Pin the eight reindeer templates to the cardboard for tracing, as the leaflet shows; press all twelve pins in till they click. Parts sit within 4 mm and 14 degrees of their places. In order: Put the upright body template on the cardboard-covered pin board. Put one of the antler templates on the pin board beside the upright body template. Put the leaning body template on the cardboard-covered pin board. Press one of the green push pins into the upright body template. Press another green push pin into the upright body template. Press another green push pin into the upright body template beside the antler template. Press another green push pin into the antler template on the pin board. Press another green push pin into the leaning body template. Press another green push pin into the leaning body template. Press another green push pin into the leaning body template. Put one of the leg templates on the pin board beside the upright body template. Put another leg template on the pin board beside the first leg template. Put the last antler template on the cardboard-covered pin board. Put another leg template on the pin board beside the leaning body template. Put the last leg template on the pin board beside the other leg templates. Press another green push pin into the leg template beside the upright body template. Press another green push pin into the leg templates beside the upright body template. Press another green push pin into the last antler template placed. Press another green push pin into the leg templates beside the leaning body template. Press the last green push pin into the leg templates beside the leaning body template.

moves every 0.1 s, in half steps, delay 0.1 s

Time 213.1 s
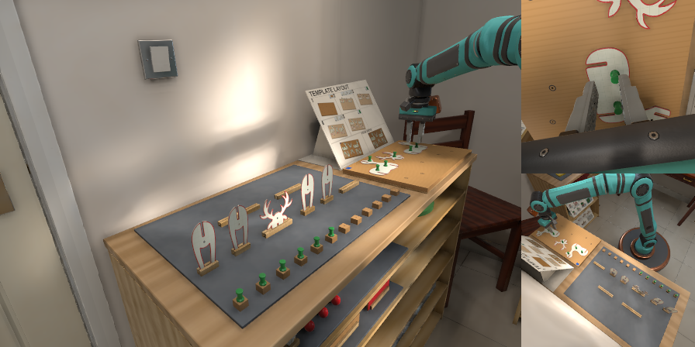C521 R632580514500600501425500566026

R405496379
R405496379
R405496379
R405496379
R405496379
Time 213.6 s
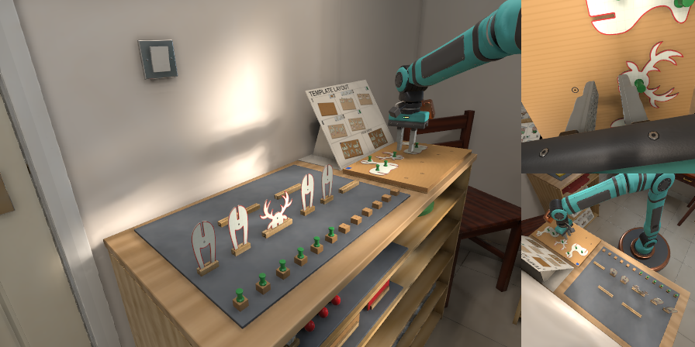C521 R613580491500600501425500566026

R405496379
R405496379
R405496379
R405496379
R405496379
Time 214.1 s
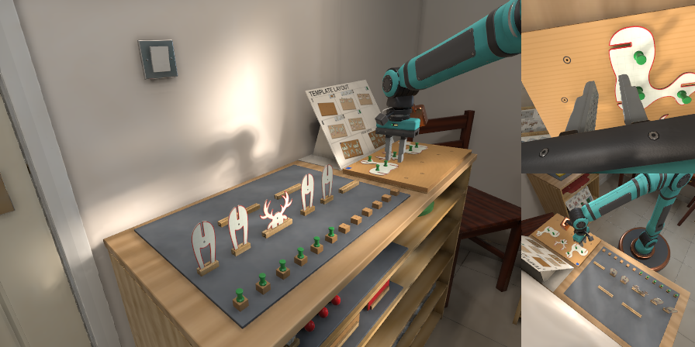C521 R594580467500600501425500566026

R405496381
R405496381
R405496379
R405498379
R405498379
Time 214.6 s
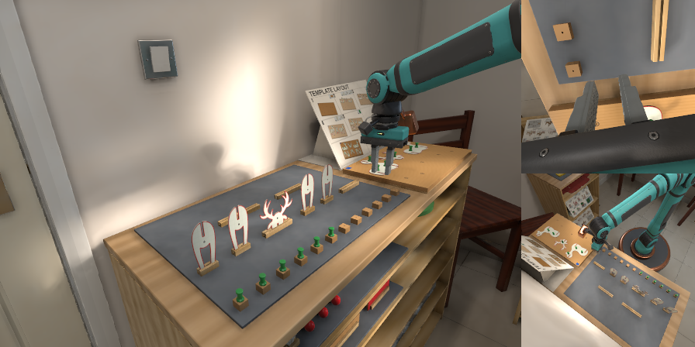C521 R575579442500600501425500566026

R405498381
R405496379
R405496379
R405496379
R405496381
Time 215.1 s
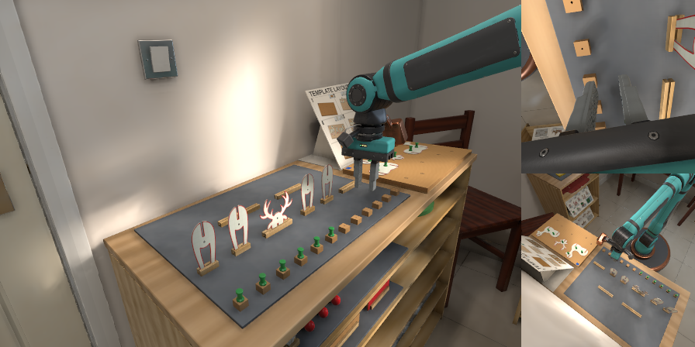C521 R556579418501600501425500566026

R405496381
R405496381
R407500383
R411510389
R422524404
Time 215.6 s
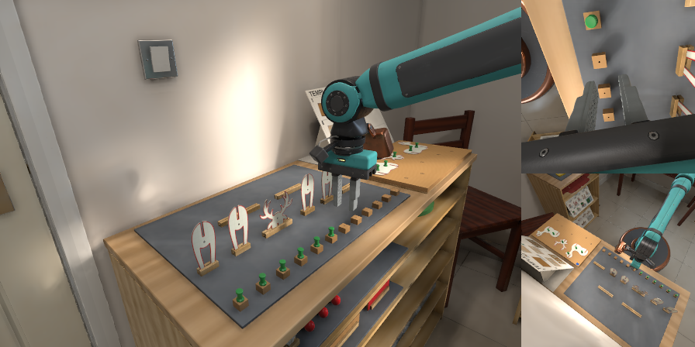C521 R537580395501600501425500566026

R446542433
R470550464
R489538487
R498520496
hold
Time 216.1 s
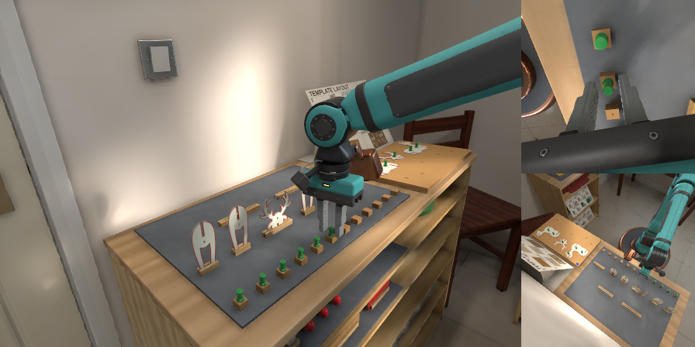C521 R530588386500600500425500566026

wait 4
R502498502
hold
hold
hold
R502498498500500500474
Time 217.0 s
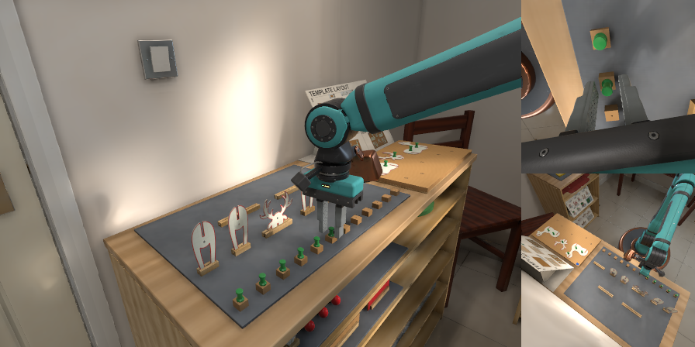C521 R530588387500600500425500566026

hold
hold
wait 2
R502484500
R502462500
R504440504
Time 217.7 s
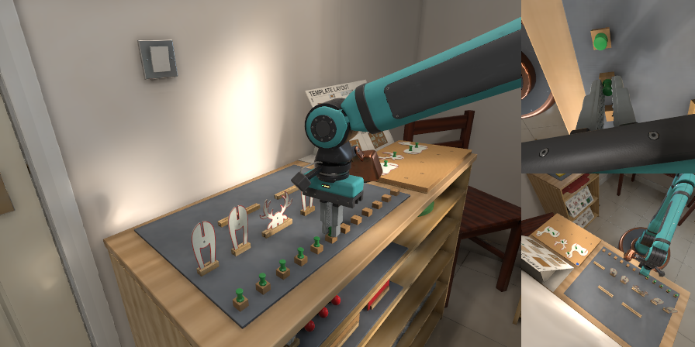C521 R530588387500600500425500566011

R509426510
R528438536
R552458569
R574482600
R583494615
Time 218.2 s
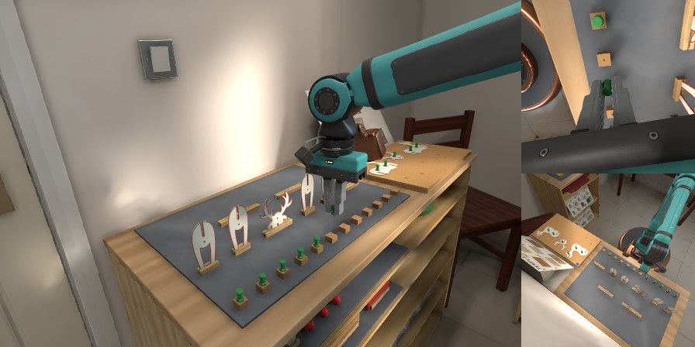C521 R535576393500600500425500566011

R587498619
R587500619
R589500619
R589500621
R589502621
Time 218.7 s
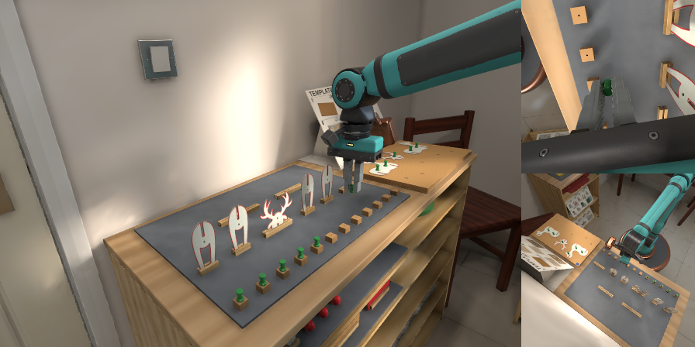C521 R550575415499600499425500566011

R587502621
R587500621
R587500621
R587500621
R589502621
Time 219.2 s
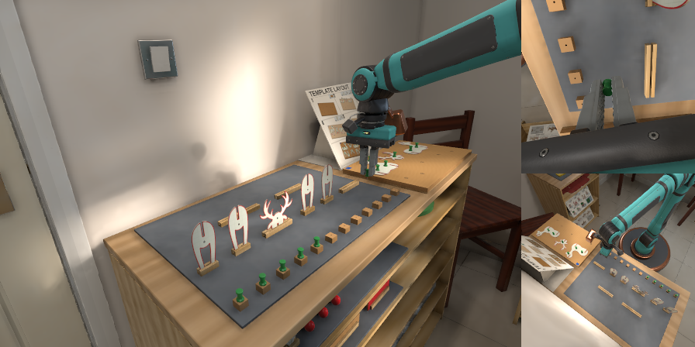C521 R567576440499600500425500566011

R587502621
R587502621
R587502621
R587500621
R587500621
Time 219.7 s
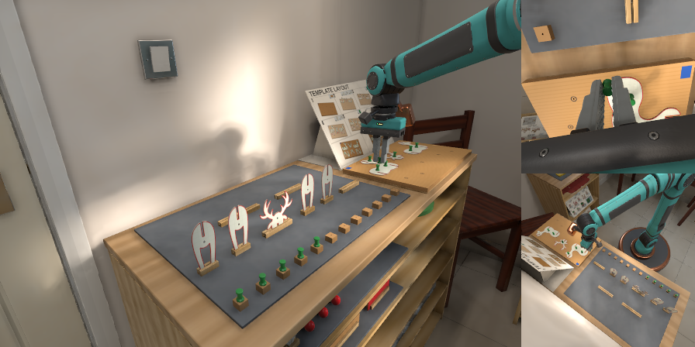C521 R587576467499600500425500566011

R587500621
R587502621
R585502621
R585500619
R585500619
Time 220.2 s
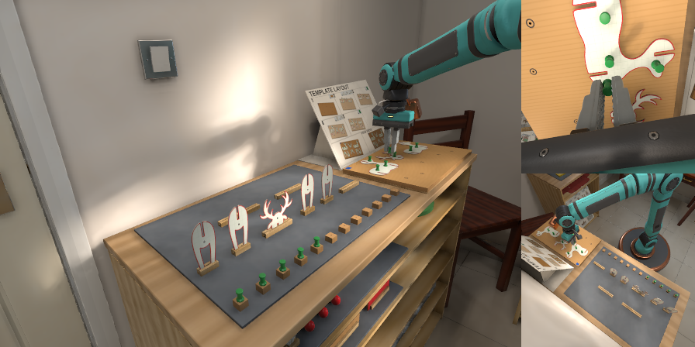C521 R604577491500600500425500566011

R585500619
R585500619
R585500619
R585500619
R585500619
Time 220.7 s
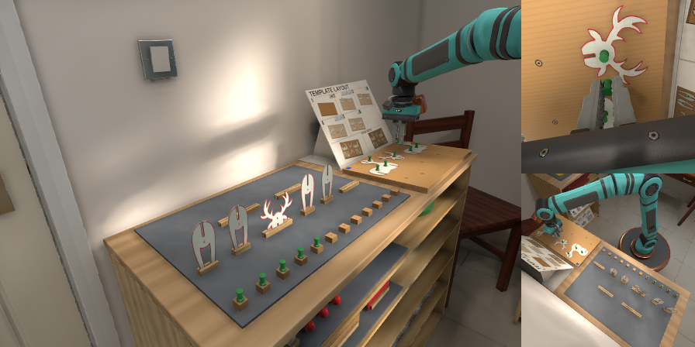C521 R621577516500600500425500566011

R585500619
R585500617
R585500617
R570514596
R548532565
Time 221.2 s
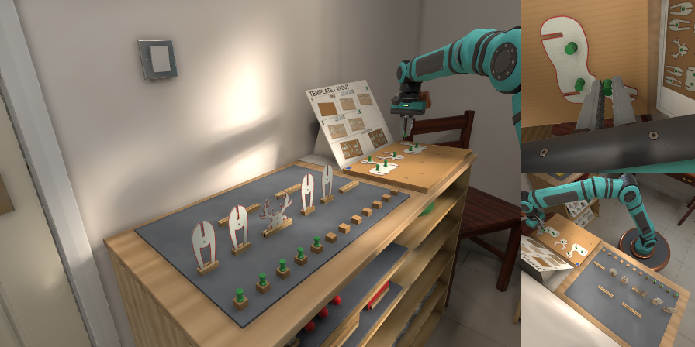C521 R638578540500600500425500566011

R522534531
R507522510
R502506502
hold
hold
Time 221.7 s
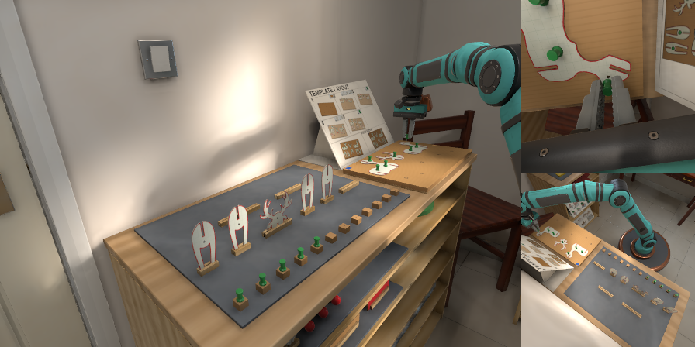C521 R643583547500600500425500566011

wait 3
R498496496
hold
hold
R498494496
hold
hold
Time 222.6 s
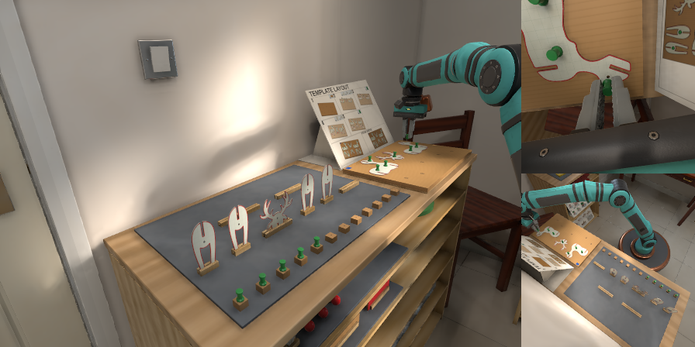C521 R643583547500600500425500566011

hold
R500498498
R500502498
R500506500
R500510500
R500512500
